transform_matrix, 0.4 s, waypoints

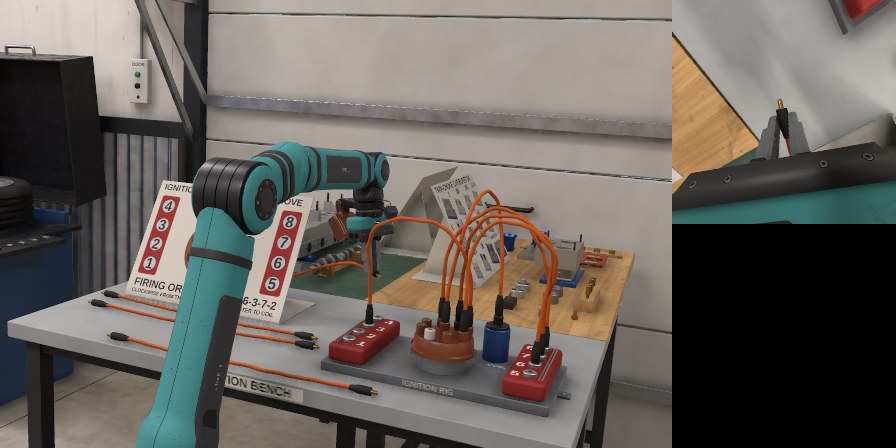R 803 0 114, -2 -12 -99, -96 28 -1, 14. Base. Camera -794 -722 539, 87 45 -18, 46 -88 5
matrix: -0.278 -0.960 -0.025 0.803 -0.953 0.279 -0.121 0.000 0.123 -0.010 -0.992 0.114; gripper: 0.014
base: 0.000 0.000 0.000

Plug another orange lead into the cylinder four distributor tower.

matrix: -0.663 -0.736 0.135 0.697 -0.721 0.677 0.147 -0.005 -0.200 0.000 -0.980 0.187; gripper: 0.000
